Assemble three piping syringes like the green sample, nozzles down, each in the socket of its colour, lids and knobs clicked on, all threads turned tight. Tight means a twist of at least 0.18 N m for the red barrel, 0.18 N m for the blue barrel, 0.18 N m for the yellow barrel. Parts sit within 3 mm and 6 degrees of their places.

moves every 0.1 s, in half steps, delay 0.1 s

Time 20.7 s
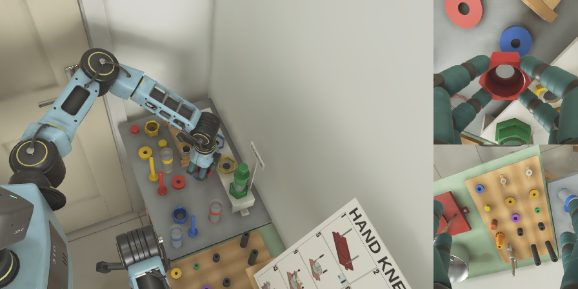C559 R473758317500600500492500600112t519434631i519566631m481566631r481434631e494712244 L504808416500600500552500586025t519519630i519478631m481479631r481519631e436720430

L502474620502466501500
L502482620502464501500
L502486620502464501500e516496496
L500492617502468501500
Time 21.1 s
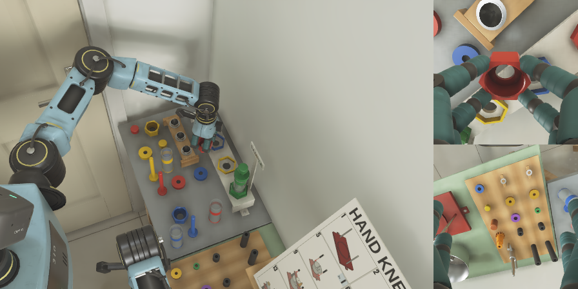C559 R473758317500600500492500600112t519434631i519566631m481566631r481434631e494712244 L504804437500600499533501595025t519519630i519478631m481479631r481519631e433720431

L500498611502472499500
L500504596502478499500
L499510579502484499500
L500514556502490499500
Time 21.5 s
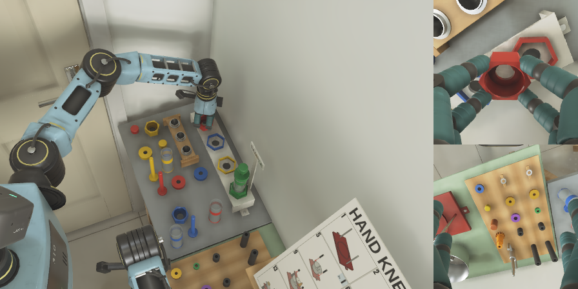C559 R473758317500600500492500600112t519434631i519566631m481566631r481434631e494712244 L505804456500600499517501599025t519519630i519478631m481479631r481519631e438721429

L500516535
L499512516
hold
hold
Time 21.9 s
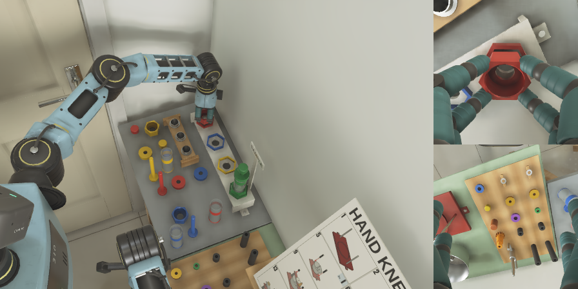C559 R473758317500600500492500600112t519434631i519566631m481566631r481434631e494712244 L505807462500600499514501599025t519519630i519478631m481479631r481519631e442723427

hold
L499500498502498501500
L498504499
L498510499
L499512498
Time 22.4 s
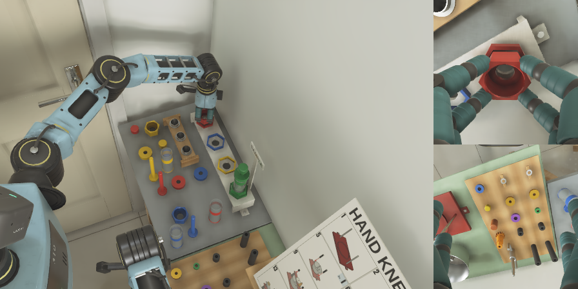C559 R473758317500600500492500600112t519434631i519566631m481566631r481434631e494712244 L505808463500600500513500599025t519519630i519478631m481479631r481519631e443723427

L499512498
L499512498
L497510497
hold
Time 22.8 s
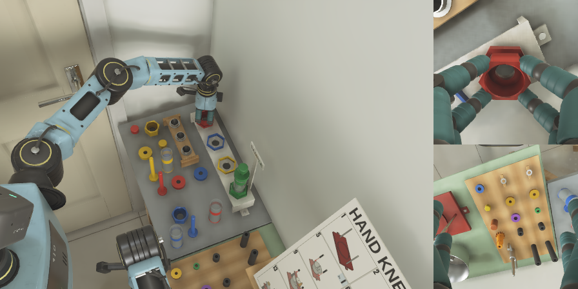C559 R473758317500600500492500600112t519434631i519566631m481566631r481434631e494712244 L505810463500600500513500599025t519519630i519478631m481479631r481519631e444725426

Lt499484494i501529486m501528487r501473487
hold
hold
L498498499t500492498i500515495m500515495r500486495
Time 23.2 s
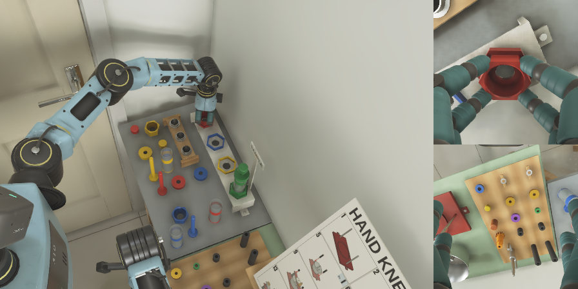C559 R473758317500600500492500600112t519434631i519566631m481566631r481434631e494712244 L505811463500600500513500599025t519520630i519479631m481479631r481519631e444725426

Lt501500500i500499500m500500501r500499500
Lt500502500i500498500m500498500r500502500
Lt500504500i500496500m500496500r500504500
Lt499507500i500494500m500493499r500509500
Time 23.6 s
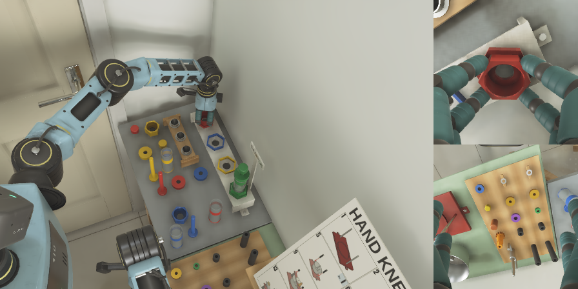C559 R473758317500600500492500600112t519434631i519566631m481566631r481434631e494712244 L505811463500600500513500599030t519522630i519476631m481476631r481521631e444725426

L497494497t499508501i500493500m500493500r500509500
L497482495t500505501i500496500m500495500r500506500
L492464491500498500500m500498500
L473448479500486500500
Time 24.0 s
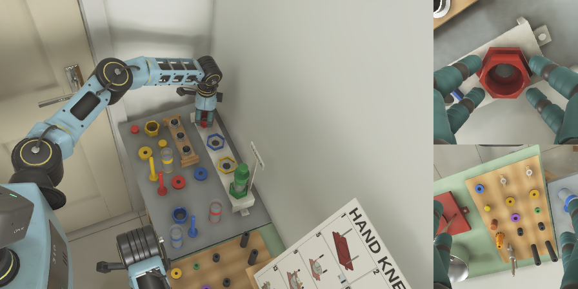C559 R473758317500600500492500600112t519434631i519566631m481566631r481434631e494712244 L505810463500600500513500599043t519529631i519470631m481470631r481530631e444725426

L449440462500472500500
L423460443498452499500
L409488433499440498500
L417522437498446499500
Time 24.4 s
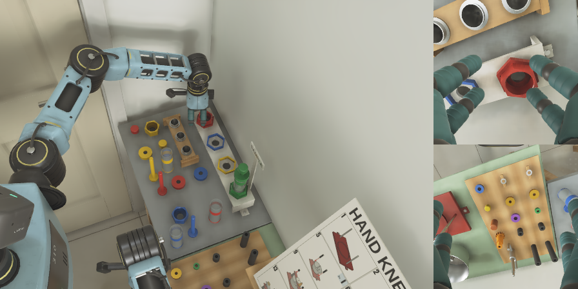C559 R473758317500600500492500600112t519434631i519566631m481566631r481434631e494712244 L496801456500600501493499600043t519529631i519470631m481470631r481530631e430720431

L436542449498460501500
L460548467498478501500
L479542481498488501500
L490524491
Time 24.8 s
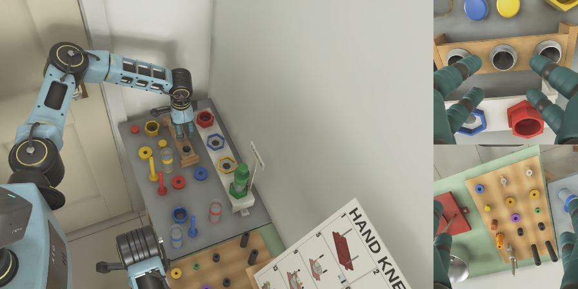C559 R473758317500600500492500600112t519434631i519566631m481566631r481434631e494712244 L486808449500600501471499596043t519529631i519470631m481470631r481530631e418720433

L493510496
hold
hold
hold
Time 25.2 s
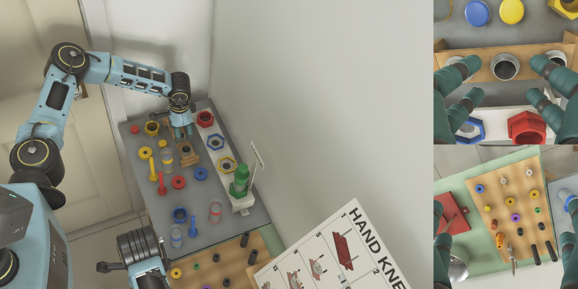C559 R473758317500600500492500600112t519434631i519566631m481566631r481434631e494712244 L485811448500600500470500595043t519529631i519470631m481470631r481530631e418720433

L499512498500502500500t500495500i500505500m500505500r500495500
L499524498
L499528498t500494500r500495500
L499524498t500494500i500505500m500505500r500495500
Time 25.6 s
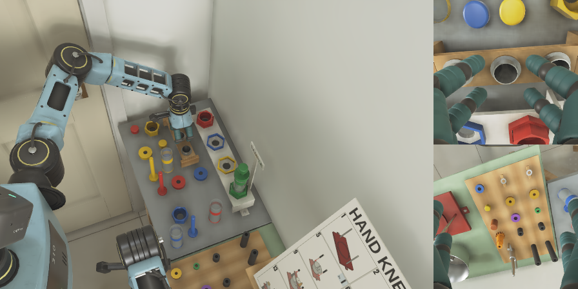C559 R473758317500600500492500600112t519434631i519566631m481566631r481434631e494712244 L485813448500600500471500596035t519525631i519474631m481473631r481526631e420720433

L499514498t500494500i500505500m500505500r500495500
L499506498t500494500i500505500m500505500r500495500
Lt500494500i500505500m500505500r500495500
L497500497t500494500i500505500m500505500r500495500
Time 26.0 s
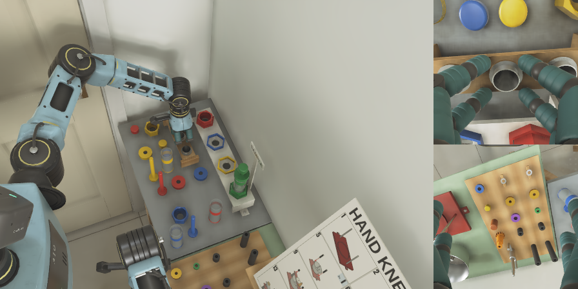C559 R473758317500600500492500600112t519434631i519566631m481566631r481434631e494712244 L485816448500600500471500596023t519518631i519479631m481479631r481521631e421721432

Lt500494500i500505500m500505500r500495500
Lt500494500i500505500m500505500r500495500
L498498499t500494500i500504500m500505500r500495500
Lt500494500i500505500m500505500r500495500
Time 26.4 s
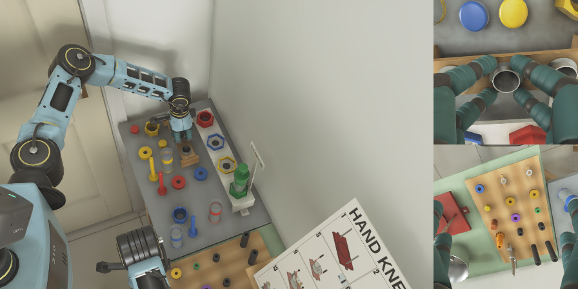C559 R473758317500600500492500600112t519434631i519566631m481566631r481434631e494712244 L485816448500600500470500596010t519511631i519485631m481484631r481515631e421721433

Lt499494500i500504500m500505500r500495500
Li500505500m500505500r500495500
Li500505500m500505500r500495500
Lt500498499i500505500m500500499r500495500
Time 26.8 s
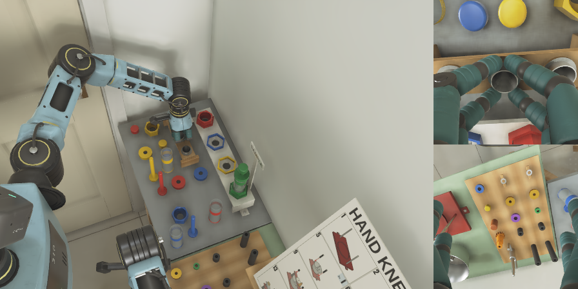C559 R473758317500600500492500600112t519434631i519566631m481566631r481434631e494712244 L485816448500600500471500596000t519506632i519490631m481488632r481510631e421721432

Lt500497499i500501500m500502499r500499500
L499500498t500494497i500505497m500507497r500494497
Lt500491496i500510495m500512496r500489495
L499498498t499490495i500513494m500515494r500486493
L499486498i500513494
L499470498
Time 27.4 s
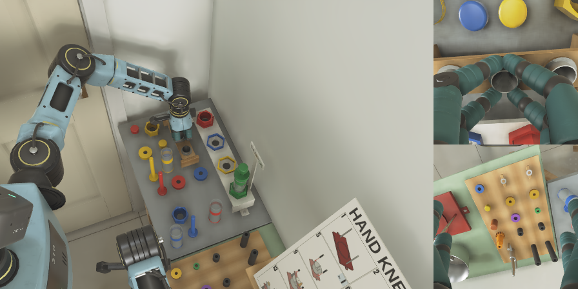C559 R473758317500600500492500600112t519434631i519566631m481566631r481434631e494712244 L485816448500600500471500596000t520504631i519490631m481488631r481509631e421721433

L499440498
L499412498
L505390504
L517380512500498500500
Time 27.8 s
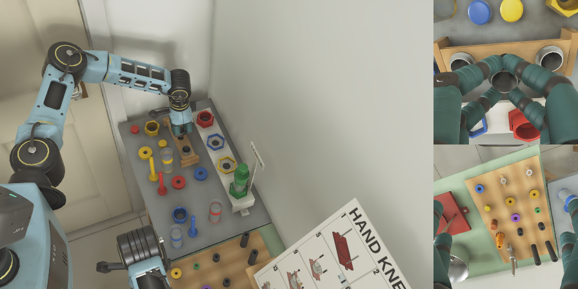C559 R473758317500600500492500600112t519434631i519566631m481566631r481434631e494712244 L485805448500600500470500596000t520504631i519490631m481488631r481509631e417720433

L539386529500494500500
L563404546500492500500
L584440561500488500500
Re498500501 L591478565500488500500e623490481
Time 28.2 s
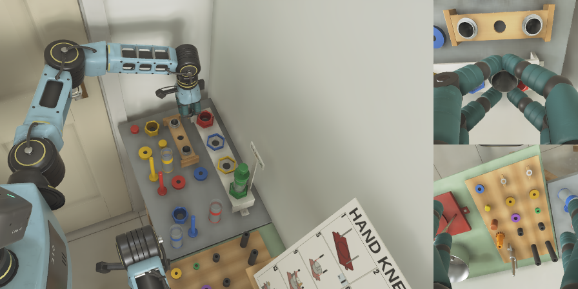C559 R473758317500600500492500600112t519434631i519566631m481566631r481434631e494712244 L493787454500600500467500594000t520503631i519491631m481489631r481509631e418718433

L571534549502490501500
L545574532
L517592513
L505590506
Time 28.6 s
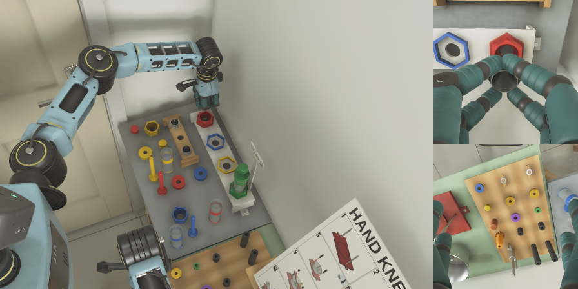C559 R473758317500600500492500600112t519434631i519566631m481566631r481434631e494712244 L504794462499600499462500593000t520503631i519491631m481488631r481509631e437718430

L498572499
L499552498
L499528498
hold
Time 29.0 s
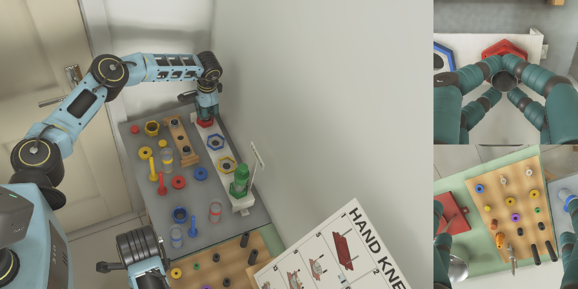C559 R473758317500600500492500600112t519434631i519566631m481566631r481434631e494712244 L505806463500600500462500593000t520503631i519491631m481488631r481509631e442723427

hold
hold
L496498499
hold
hold
L497498497
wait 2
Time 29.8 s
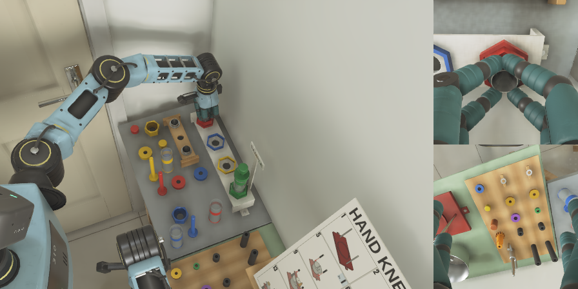C559 R473758317500600500492500600112t519434631i519566631m481566631r481434631e494712244 L505807463500600500462500593000t520503631i519491631m481488631r481509631e442724427

hold
Lt499495497i500510495m500512495r500490495
L499498498498500499500t499509500i500496499m500498498r500503498
Lt499525501i500481500m500483500r500519500
Lt499529501i500476501m500478500r500523500
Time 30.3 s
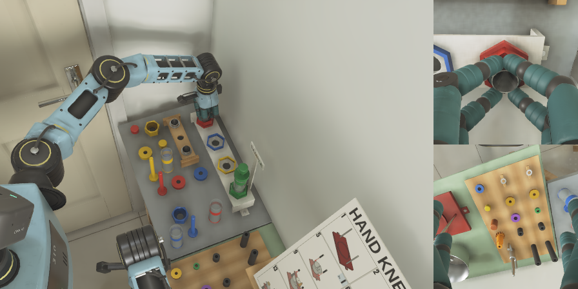C559 R473758317500600500492500600112t519434631i519566631m481566631r481434631e494712244 L505807463500600500462500593002t519507630i519490630m481488630r481511630e442724427

L497496497i500479500m500480500r500521500
L497494495500502500500i500489500m500489500r500511500
L494488486500504500500
L492482470500510500500
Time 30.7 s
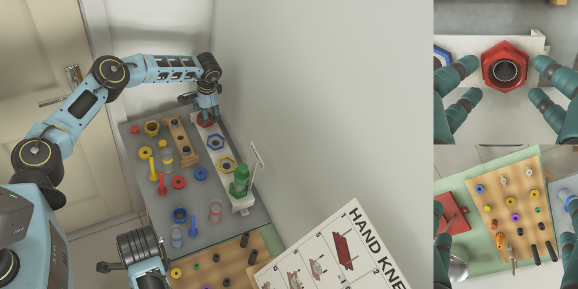C559 R473758317500600500492500600112t519434631i519566631m481566631r481434631e494712244 L505807463500600499463501593050t519533631i519467631m481467631r481533631e442724427

L484476443500526500500
L478474414500544500500
L473476389500566500500
L470480376500584500500
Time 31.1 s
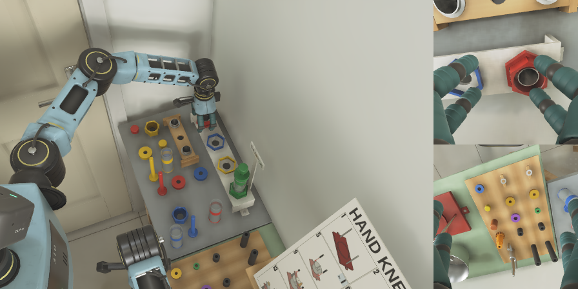C559 R473758317500600500492500600112t519434631i519566631m481566631r481434631e494712244 L502803452500600500480500598051t519534631i519467631m481466631r481533631e435721430

L470484370500598500500
L469486367498606501500
L469488367498610501500
L469490367498612501500
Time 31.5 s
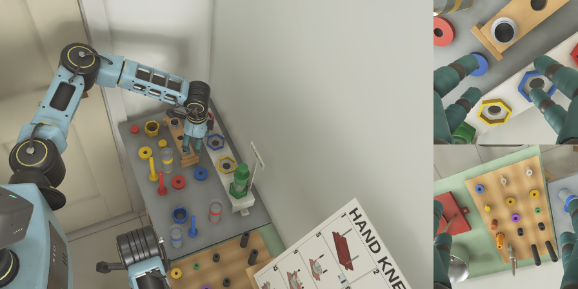C559 R473758317500600500492500600112t519434631i519566631m481566631r481434631e494712244 L498801430500600501537499593051t519534631i519467631m481466631r481533631e426719432

L469494367498614501500
L467496367498612501500
L467496367499606502500e521498498
L468502369500598500500e532496497
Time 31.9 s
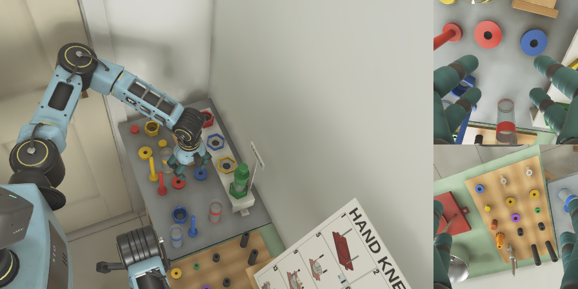C559 R473758317500600500492500600112t519434631i519566631m481566631r481434631e494712244 L493800408500600501587499549051t519534631i519467631m481466631r481533631e424720432

L472522379500582500500
L473548394498564501500
L479566423498542501500
L486572450498524501500
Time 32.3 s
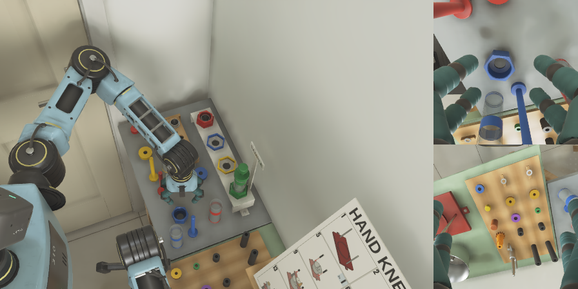C559 R473758317500600500492500600112t519434631i519566631m481566631r481434631e494712244 L488805387500600501600500504051t519534631i519467631m481466631r481533631e431720431

L491562474
L493548488
L495526494
hold
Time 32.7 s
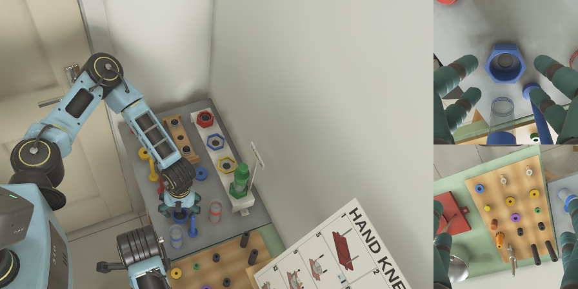C559 R473758317500600500492500600112t519434631i519566631m481566631r481434631e494712244 L487815383500600500600500496051t519534631i519467631m481466631r481533631e438723429

L499502498
hold
hold
L498512499500502500500t500495500i500505500m500505500r500495500
L498526499
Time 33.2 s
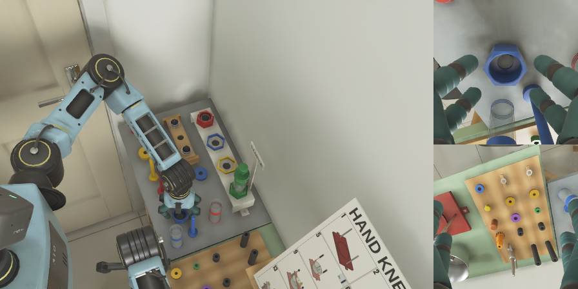C559 R473758317500600500492500600112t519434631i519566631m481566631r481434631e494712244 L487816383500600500600500497051t519533631i519467631m481466631r481533631e438724429

L498532499t500495500i500505500m500505500r500495500
L499528498t500495500i500505500m500505500r500495500
L499516498t500495500i500505500m500505500r500495500
L499508498t500494500i500505500m500506500r500494500
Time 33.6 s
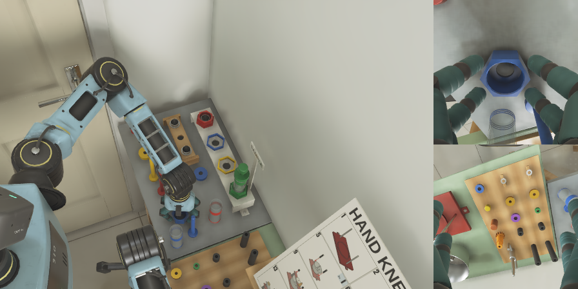C559 R473758317500600500492500600112t519434631i519566631m481566631r481434631e494712244 L487821383500600500600500496038t519527631i519473631m481472631r481527631e440725428

Lt500494500i500505500m500506500r500494500e507496498
Lt500494500i500505500m500506500r500494500
L498500499t500499500i500505500m500502500r500494500
L498498499t500496498i500507498m500507498r500493498
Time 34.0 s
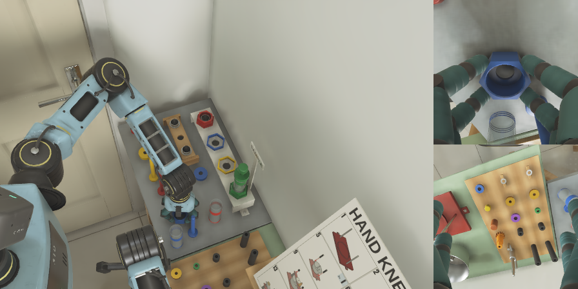C559 R473758317500600500492500600112t519434631i519566631m481566631r481434631e494712244 L487822383500600500600500496029t519521632i519477632m481477632r481522632e441725427

L498490499t500488495i500518493m500518493r500483493
L499476502500498500500t500481492i500527488m500528487r500473487
L507458517501492498500t500481492i500529486m500530486r500472486
L516444536500482500500i500528487m500529487
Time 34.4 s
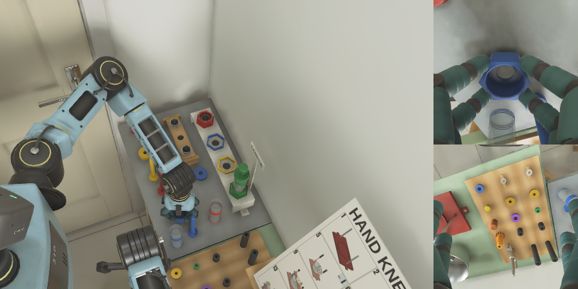C559 R473758317500600500492500600112t519434631i519566631m481566631r481434631e494712244 L487820383500600500600500497025t519519630i519479631m481479631r481520631e440725428

L528440561500466500500t499482493r500473487
L536442582500448500500
L542450596502432501500
L546460604502420501500
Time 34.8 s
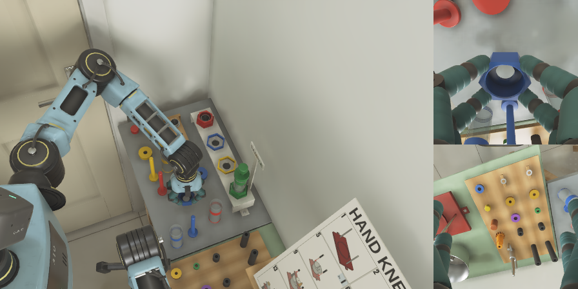C559 R473758317500600500492500600112t519434631i519566631m481566631r481434631e494712244 L492810395500600499598500519025t519519630i519479631m481479631r481519631e434722430

L547468606500410500500
L547474606500404500500
L547480608502402501500
L549486609502404501500e531494493
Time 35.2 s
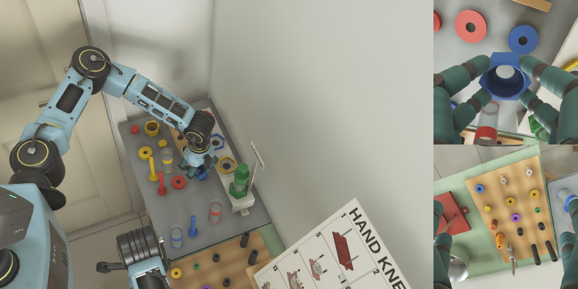C559 R473758317500600500492500600112t519434631i519566631m481566631r481434631e494712244 L501805414500600499574501568024t519519630i519479631m481479631r481519631e432720431

L547492606502412499500
L545496601502424499500
L539504587502440499500
L531510572502456499500
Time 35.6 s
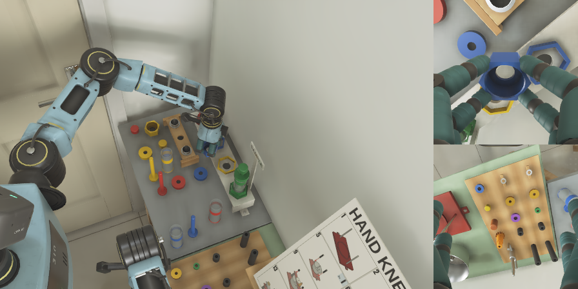C559 R473758317500600500492500600112t519434631i519566631m481566631r481434631e494712244 L509804432500600499531501595024t519519630i519479631m481479631r481519631e437720429

L522516551502472499500
L514516531502484499500
L506512514
hold
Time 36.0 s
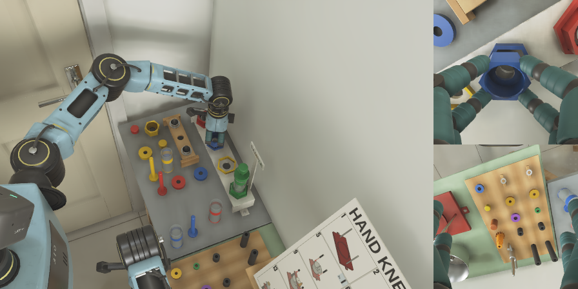C559 R473758317500600500492500600112t519434631i519566631m481566631r481434631e494712244 L513807441500600499513501599024t519519630i519479631m481479631r481519631e443722427

hold
hold
L499500498
L498502499t499483494i500529487
L498508499
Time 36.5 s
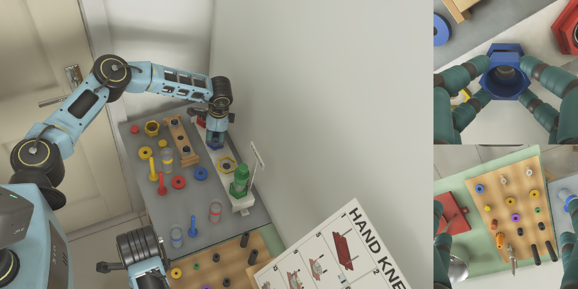C559 R473758317500600500492500600112t519434631i519566631m481566631r481434631e494712244 L513807442500600500513500599024t519519630i519479631m481479631r481519631e444722427

L498512499
L499514498
L499512498
L497508497
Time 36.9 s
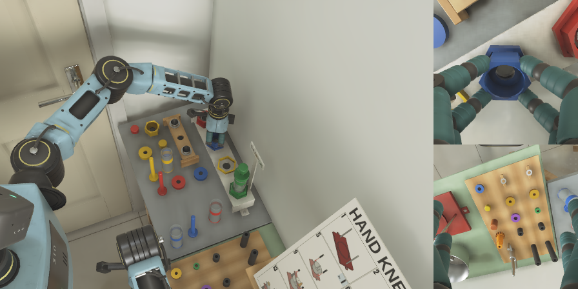C559 R473758317500600500492500600112t519434631i519566631m481566631r481434631e494712244 L513809442500600500513500599025t519519630i519479631m481479631r481520631e445723426

L496504499
hold
hold
hold
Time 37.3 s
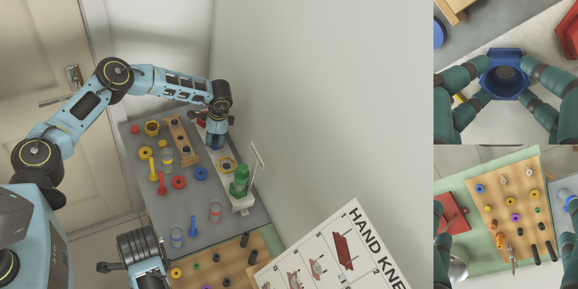C559 R473758317500600500492500600112t519434631i519566631m481566631r481434631e494712244 L513811442500600500513500599025t519519630i519479631m481479631r481519631e445724426

L499498498502502501500t500491498i500515495m500515495r500486495
Lt500499500i500499500m500499500r500499500
Lt500502500i500498500m500498500r500502500
Lt500504500i500496500m500496500r500504500
Lt500508500i500493500m500493500r500509500
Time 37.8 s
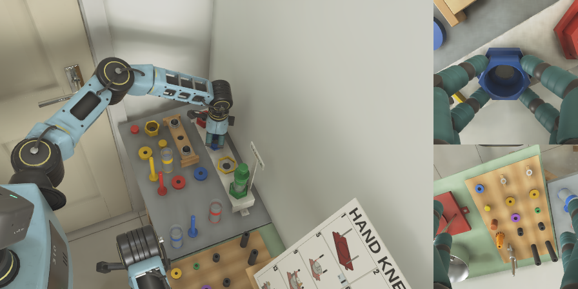C559 R473758317500600500492500600112t519434631i519566631m481566631r481434631e494712244 L513811442500600500514500599029t519521631i519476631m481476631r481522631e445724426

L497494497t500509500i500493500m500493500r500509500
L497482497t500505500i500496500m500496500r500506500
L493470496500496500500r500502500
L472458489500486500500
